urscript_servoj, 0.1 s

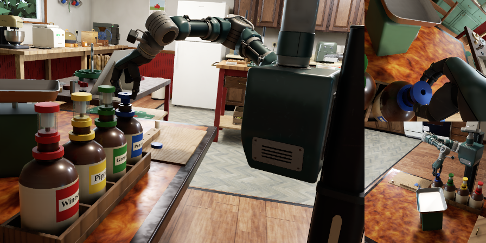R joints 119 33 -99 112 78 -80 82, 521 -12 1015, 0 1 -100, 100 -2 0, 39, tips 15 20 124, 23 74 125, 6 73 125, -10 42 58, -21 41 52. Torso joints 576. Base. Camera -111 764 1202, 47 -84 -25, -86 -50 7
servoj([2.0741, 0.5682, -1.7330, 1.9528, 1.3602, -1.4021, 1.4278])
rq_move(151)
set_thumb([0.015, 0.020, 0.124])
set_index([0.023, 0.074, 0.125])
set_middle([0.006, 0.073, 0.125])
set_ring([-0.010, 0.042, 0.058])
set_little([-0.021, 0.041, 0.052])
set_torso([0.576])
set_base([0.000, 0.000, 0.0000])

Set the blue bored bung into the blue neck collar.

servoj([2.0544, 0.5706, -1.7444, 1.9670, 1.3334, -1.3927, 1.4447])
rq_move(191)
set_thumb([0.016, 0.026, 0.123])
set_index([0.023, 0.070, 0.125])
set_middle([0.006, 0.070, 0.124])
set_ring([-0.011, 0.042, 0.058])
set_base([0.000, 0.000, -0.0001])
